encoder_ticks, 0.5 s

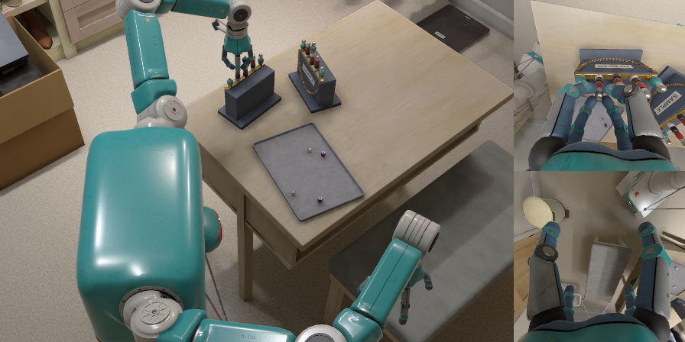R joints 98 46 -71 76 -78 99 142, 528 -178 301, 0 0 -100, 0 100 0, 126, tips 0 -73 123, 72 0 123, 0 72 123, -72 0 123. L joints 54 125 -80 101 -64 66 72, 246 653 188, 0 -1 -100, 5 100 -1, 15, tips 0 14 123, 14 0 123, 0 -14 123, -14 0 123. Torso joints 448. Base. Camera 173 -791 1514, 6 61 -79, 100 -8 1
3159,2573,1236,2916,1160,3177,3662,126,0,-73,123,72,0,123,0,72,123,-72,0,123,2661,3469,1140,3196,1316,2801,2867,15,0,14,123,14,0,123,0,-14,123,-14,0,123,448,0,0,2048

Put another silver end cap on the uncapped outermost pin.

3159,2573,1236,2915,1159,3176,3661,126,0,-73,123,72,0,123,0,72,123,-72,0,123,2717,3482,1196,3268,1293,2878,2940,27,0,20,123,21,0,123,0,-20,123,-21,0,123,449,0,0,2048
